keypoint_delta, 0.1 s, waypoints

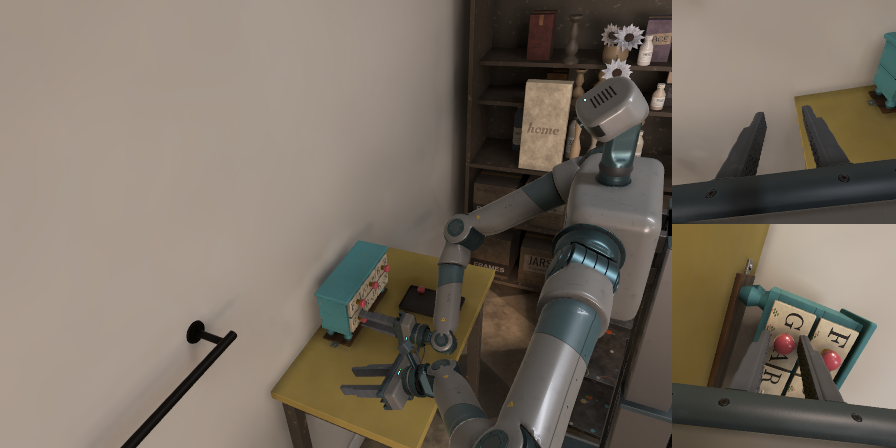R -32 1114 1188, -88 -1 48, -10 -98 -19, 37. L -67 969 823, -79 43 44, 49 0 87, 48. Base. Camera 1199, -6 53 84, 99 11 0

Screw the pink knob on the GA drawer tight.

R499499500497484493504520507 L500500500 B500500500
